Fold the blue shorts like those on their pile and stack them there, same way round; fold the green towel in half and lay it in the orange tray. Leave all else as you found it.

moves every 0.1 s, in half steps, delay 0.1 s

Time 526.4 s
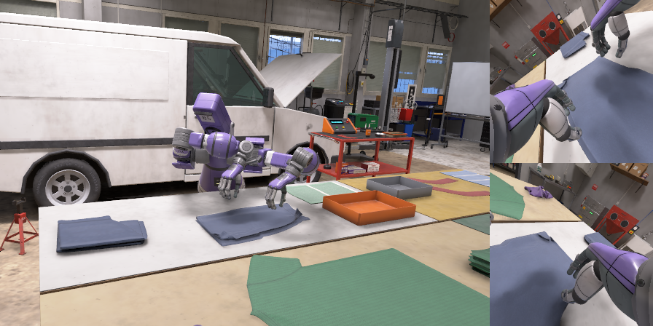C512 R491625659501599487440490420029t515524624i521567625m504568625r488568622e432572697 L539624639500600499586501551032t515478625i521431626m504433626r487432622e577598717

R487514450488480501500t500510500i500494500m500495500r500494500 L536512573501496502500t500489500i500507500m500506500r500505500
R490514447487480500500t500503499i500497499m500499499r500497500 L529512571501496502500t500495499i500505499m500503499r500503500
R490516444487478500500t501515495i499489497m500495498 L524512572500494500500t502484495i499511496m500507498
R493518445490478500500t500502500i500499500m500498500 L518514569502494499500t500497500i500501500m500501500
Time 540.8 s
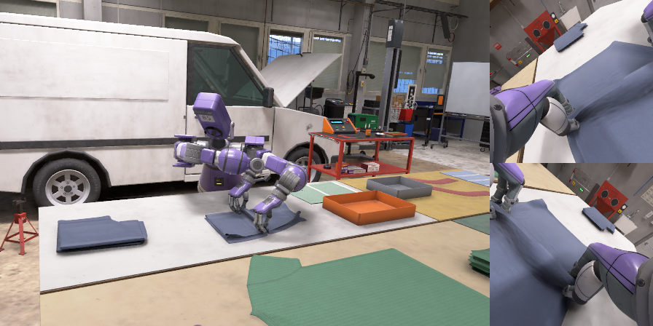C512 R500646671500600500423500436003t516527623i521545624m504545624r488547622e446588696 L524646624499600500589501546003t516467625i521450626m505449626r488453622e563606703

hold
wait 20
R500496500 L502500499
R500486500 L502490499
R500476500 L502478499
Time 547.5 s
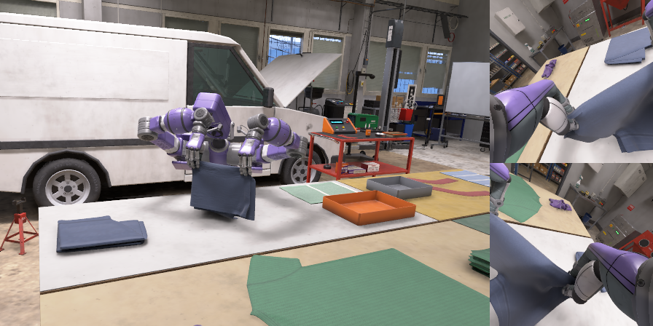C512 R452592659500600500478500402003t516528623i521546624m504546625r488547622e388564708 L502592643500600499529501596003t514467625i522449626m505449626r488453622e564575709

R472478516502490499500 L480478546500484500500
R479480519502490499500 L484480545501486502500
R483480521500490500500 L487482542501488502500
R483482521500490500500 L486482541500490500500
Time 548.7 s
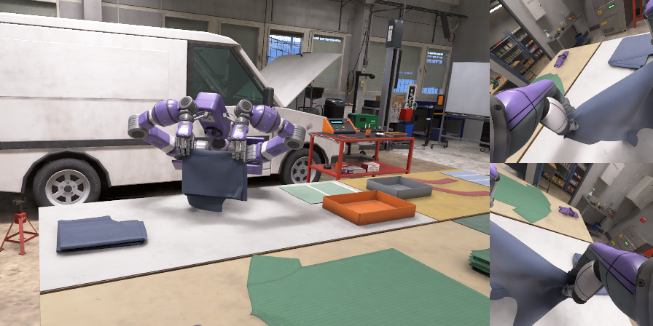C512 R440582670500600500495500400003t517528623i521546624m504546625r488547622e375563717 L493582668500600500505500600003t513467625i522450626m505449626r488453622e561564713

R497494512 L498494517
L499498508
hold
hold
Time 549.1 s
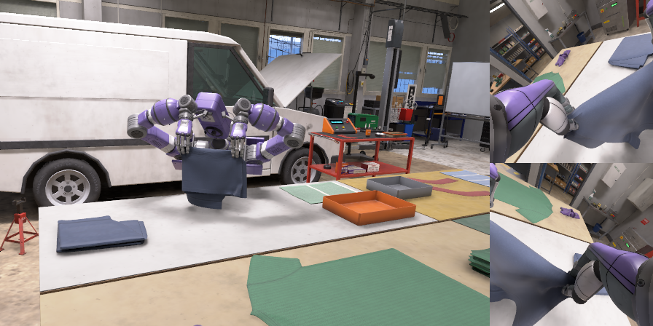C512 R439581673500600500497500400003t517528623i521546624m504546625r488547622e373563718 L492581671500600500503500600003t513467625i522450626m505449626r487453622e561563713

hold
hold
hold
hold
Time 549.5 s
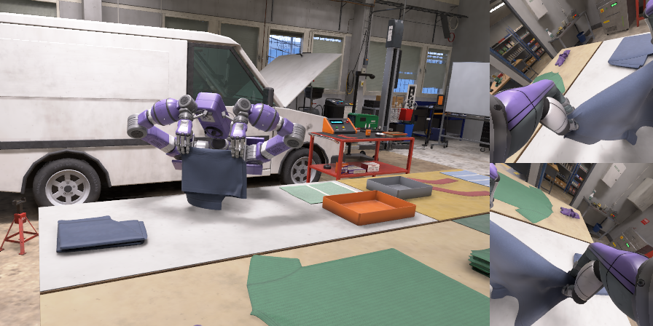C512 R439581673500600500497500400003t517528623i521546624m504546625r488547622e373563718 L492581671500600500503500600003t513467625i522450626m505449626r487453622e561563713

hold
hold
hold
hold
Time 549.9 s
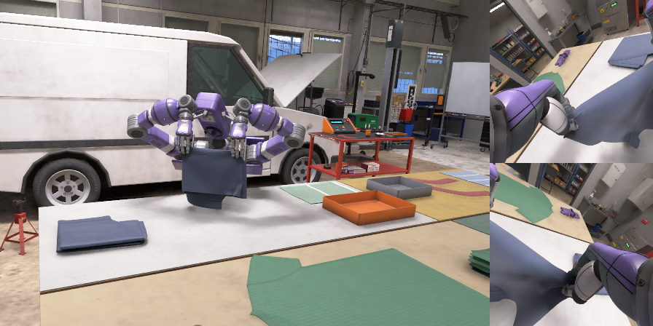C512 R439581673500600500497500400003t517528623i521546624m504546625r488547622e373563718 L492581671500600500503500600003t513467625i522450626m505449626r487453622e561563713

hold
hold
hold
hold
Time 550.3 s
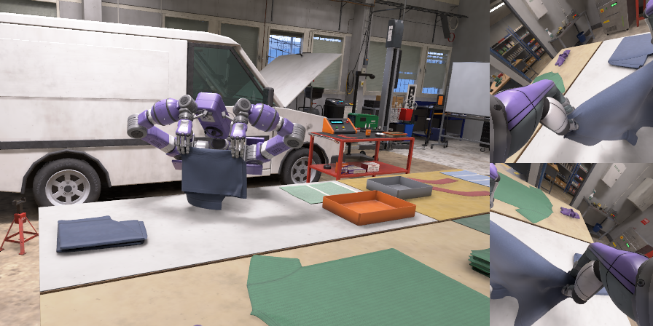C512 R439581673500600500497500400003t517528623i521546624m504546625r488547622e373563718 L492581671500600500503500600003t513467625i522450626m505449626r487453622e561563713

hold
hold
hold
hold
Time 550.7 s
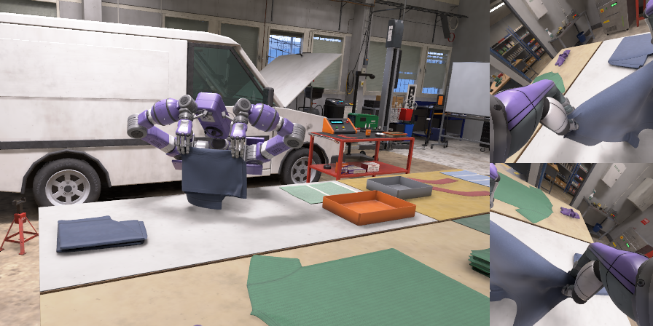C512 R439581673500600500497500400003t517528623i521546624m504546625r488547622e373563718 L492581671500600500503500600003t513467625i522450626m505449626r487453622e561563713

hold
hold
hold
hold
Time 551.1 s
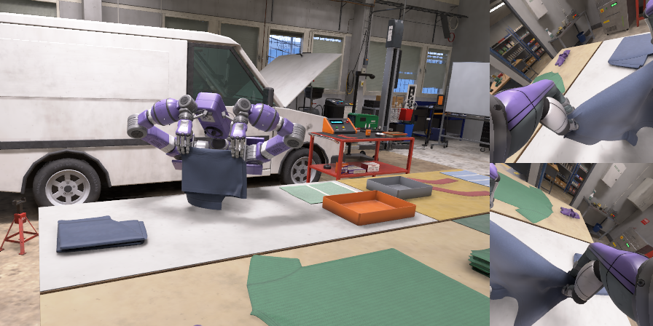C512 R439581673500600500497500400003t517528623i521546624m504546625r488547622e373563718 L492581671500600500503500600003t513467625i522450626m505449626r487453622e561563713

hold
hold
hold
hold
B500499501
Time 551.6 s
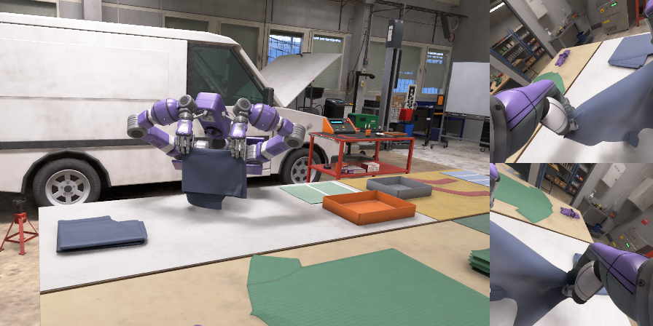C512 R439581673500600500497500400003t517528623i521546624m504546625r488547622e373563718 L492581671500600500503500600003t513467625i522450626m505449626r487453622e561563713

B500497501
B500494502
B501492503
B501490504
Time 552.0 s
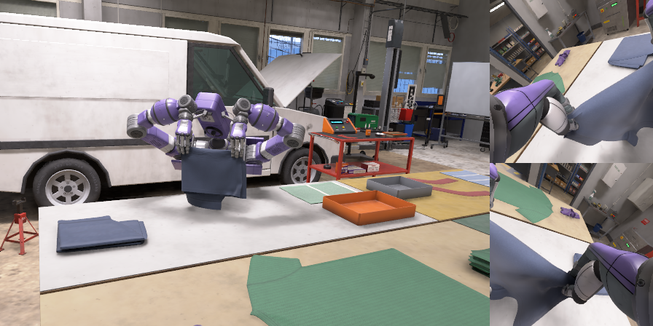C512 R439581673500600500497500400003t517528623i521546624m504546625r488547622e373563718 L492581671500600500503500600003t513467625i522450626m505449626r487453622e560563714

B501489504
B501487504
B501484505
B501482507
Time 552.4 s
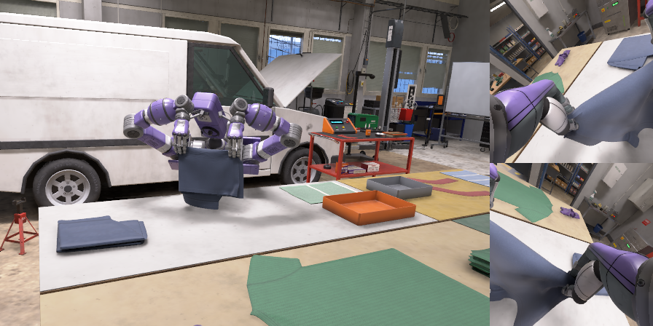C512 R435581672500600500499500400003t517528623i521546624m504546625r488547622e369563717 L488581671500600500502500600003t513467625i521450626m505449626r487453622e556563714

B501480508
B502479508
B502477508
B502475509
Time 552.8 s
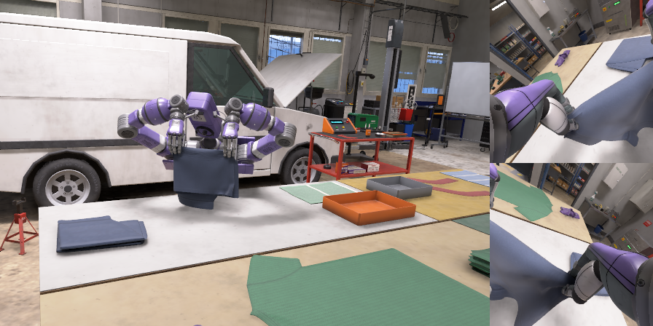C512 R430581671500600500501500400003t517528623i521546624m504546625r488547622e362563714 L483581672500600500500500600003t513467625i521450626m505449626r487453622e549563716

B502473510
L500498500500498500500 B502471510
B502470511
B502469511
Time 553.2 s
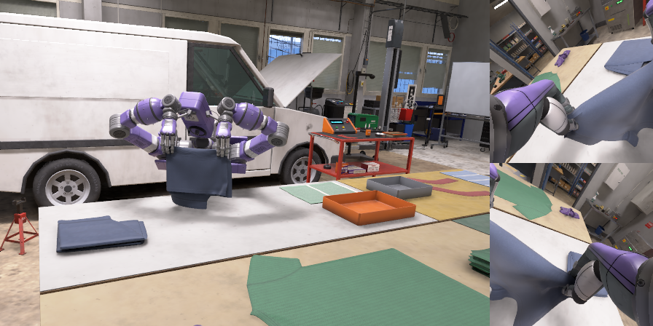C512 R422581670500600500504500400003t517528623i521546624m504546625r488547622e353563711 L475581671500600500496500600003t513467625i521450626m505449626r487453622e540563717

B503468512
B503466512
B503464513
B503462513
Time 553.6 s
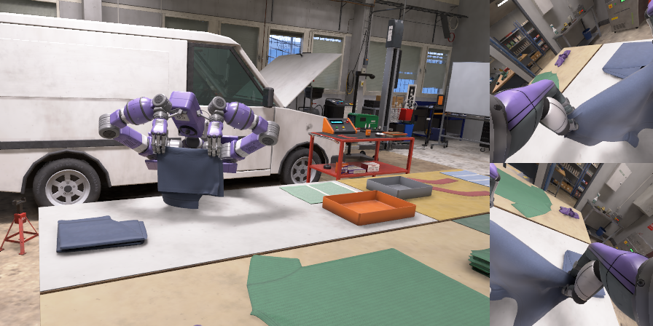C512 R413581667500600500507500400003t517528623i521546624m504546625r488547622e343563706 L466581671500600500493500600003t513467625i521450626m505449626r487452622e529563719

L498500501 B503463513
B503462514
B503461515
B503460515
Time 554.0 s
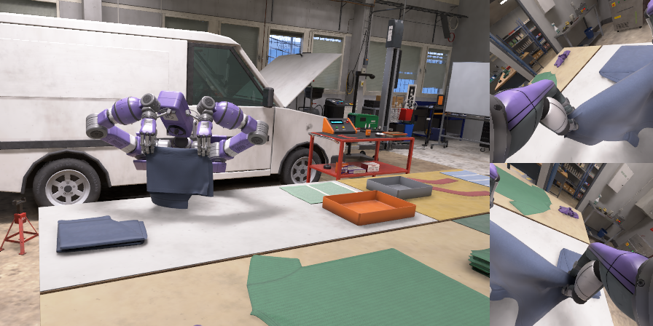C512 R402581664500600500511500401003t517528623i521546624m504546625r488547622e330563700 L455581670500600500489500599003t513467625i521450626m505449626r487452622e516563720

B503459515
B503458515
B503458515
B503459515
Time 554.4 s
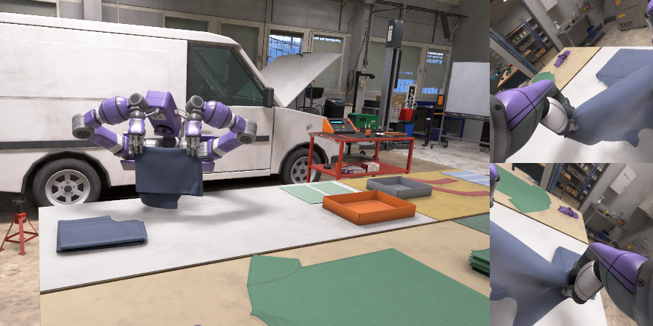C512 R390581660500600500515500401003t517528623i521546624m504546625r488547622e317563693 L443581668500600500484500599003t513467625i521450626m505449626r487452622e502563722

B503459515
B504458515
B504458515
B503457515
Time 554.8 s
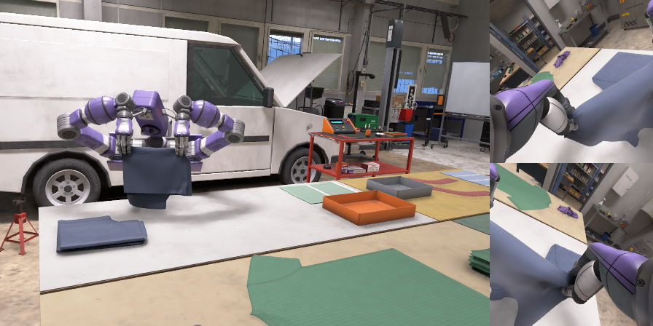C512 R378581656500600500520500402003t517528623i521546624m504546625r488547622e304563685 L431581666500600500480500598003t513467625i521450626m505449626r487452622e488563722

B503458515
B503459515
B503460515
B503460515
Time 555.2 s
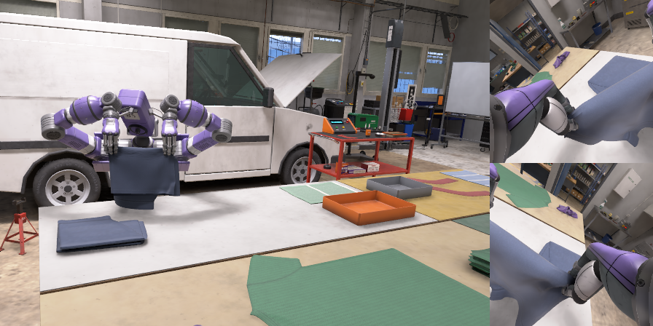C512 R366581651500600500524500403003t517528623i521546624m504546625r488547622e291563677 L418581663500600500476500597003t513467625i521450626m505449626r487452622e473563722

B503461514
B503462514
B503462514
B503463513
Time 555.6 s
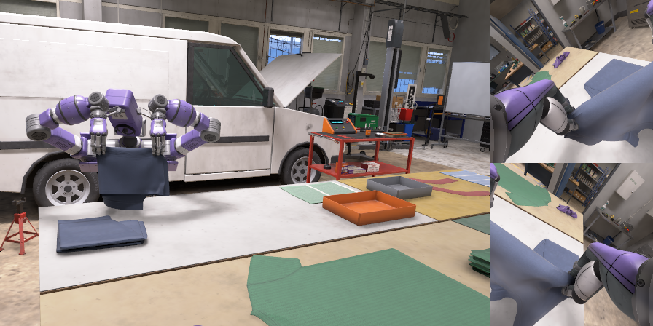C512 R356581646500600500528500404003t517528623i521546624m504546625r488547622e279563668 L407581660500600500472500596003t513467625i521450626m505449626r487452622e459563721

B503464513
B503466512
B503466512
B502468511
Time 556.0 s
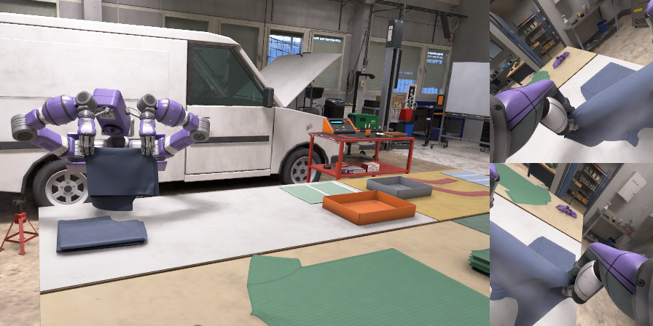C512 R346581640500600500532500405003t517528623i521546624m504546625r488547622e269563660 L397581657500600500468500595003t513467625i521450626m505449626r487452622e447563720

B502470511
B502471511
B502473510
B502474509
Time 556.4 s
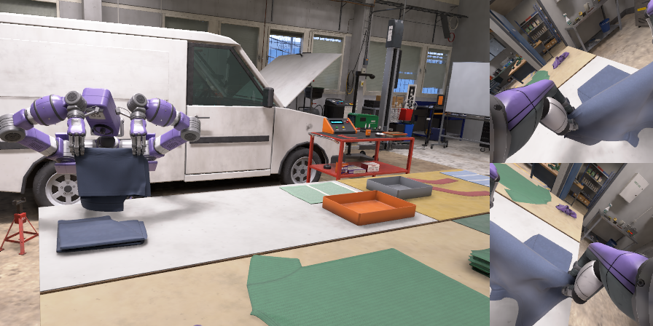C512 R338581636500600500535500406003t517528623i521546624m504546625r488547622e261563653 L389581654500600500465500594003t513467625i521450626m505449626r487452622e436563718

B502476509
B502478508
B502480507
B501482506
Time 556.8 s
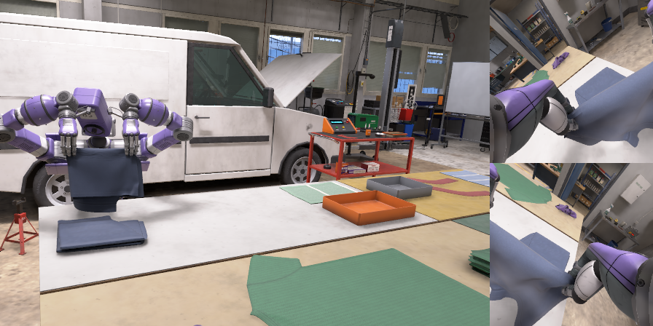C512 R332581632500600500537500407003t517528623i521546624m504546625r488547622e254563647 L382581651500600500462500593003t512467625i521450626m505449626r487452622e428563717

B501483506
B501485506
B501488505
B501490504
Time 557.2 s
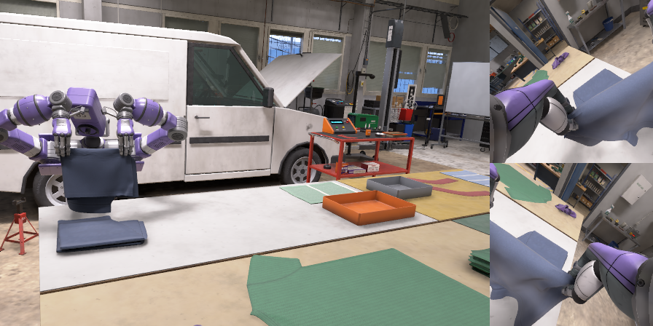C512 R328581629500600500539500408003t517528623i521546624m504546625r488547622e249563643 L377581649500600500461500592003t512467625i521450626m505449627r487452622e422563716

B500492503
B500494502
B500496501
hold
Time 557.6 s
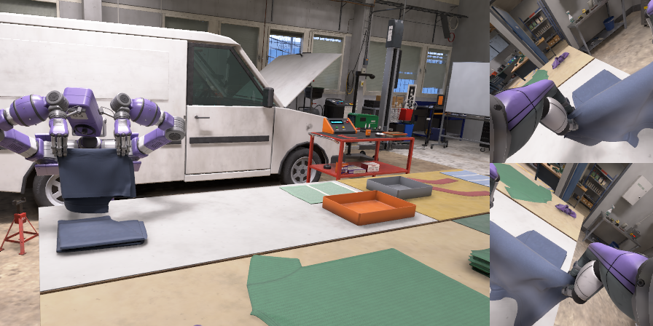C512 R326581627500600500540500408003t517528623i521546624m504546625r488547622e247563641 L375581648500600500460500592003t512467625i521450626m505449627r487452622e419563715

hold
hold
hold
hold
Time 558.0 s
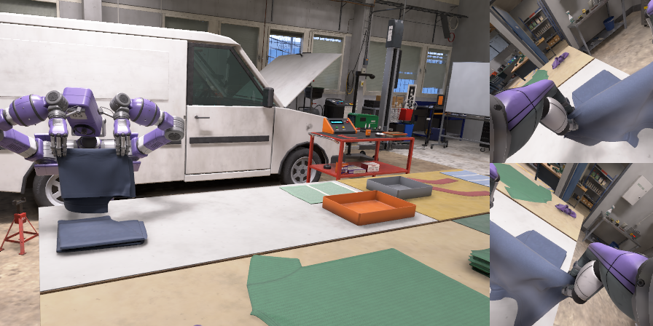C512 R326581627500600500540500408003t517528623i521546624m504546625r488547622e247563640 L375581648500600500460500592003t512467625i521450626m505449627r487452622e418563715

hold
hold
hold
hold
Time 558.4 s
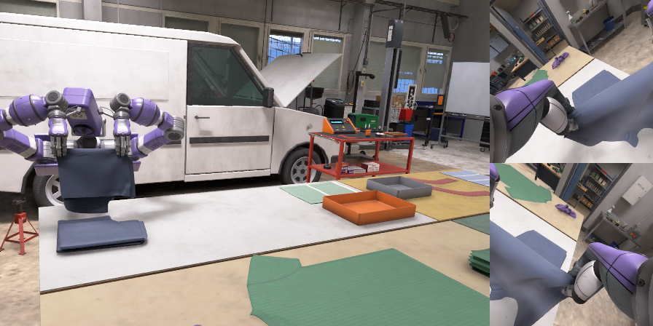C512 R326581627500600500540500408003t517528623i521546624m504546625r488547622e247563640 L375581648500600500460500592003t512467625i521450626m505449627r487452622e418563715

hold
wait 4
R500500500 L500500500
R503508498 L502508499
R505518494500498500500 L503518498
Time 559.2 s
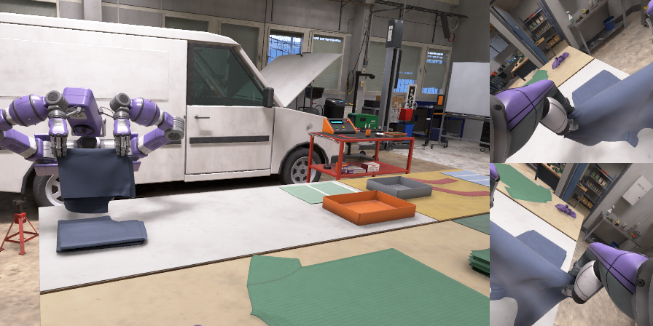C512 R326581627500600500540500408003t517528623i521546624m504546625r488547622e247563640 L375581648500600500460500592003t512467625i521450626m505449627r487452622e418563715

R508526491 L505524496501498502500
R509526488500496500500 L506526495501496502500
R510526487 L508526494500496500500
R511526484502496499500 L510526493500496500500
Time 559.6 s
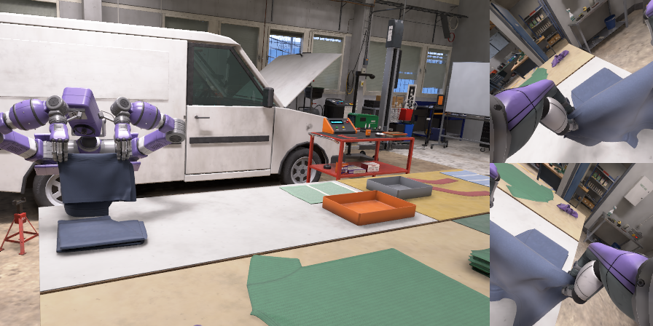C512 R327586625500600500542500409003t517528623i521546624m504546625r488547622e247566639 L376586647500600500458500591003t512467625i521450626m505449627r487452622e420565715

R512528483503496500500 L510526490500496500500
R513526480500496500500 L510528487500496500500
R516526478500496500500 L512528483
R516526475 L514526479502498499500
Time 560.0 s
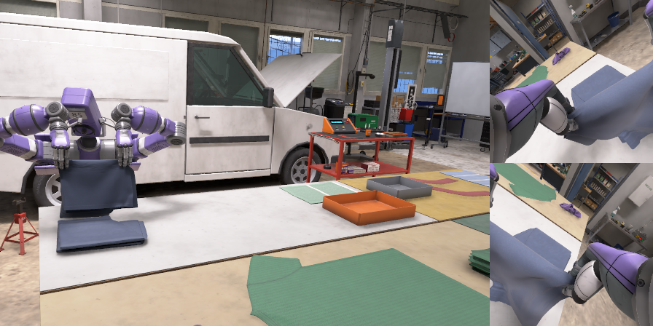C512 R330592621500600500544500410003t517528623i521546624m504546625r488547622e248569637 L378592645500600500456500590003t512467625i521450626m505449627r487452622e421568715

R515526471 L515526473
R515528466 L516526468501498502500
R515526466e508510494 L515524466e500510490
R516524465 L516524465e497506490
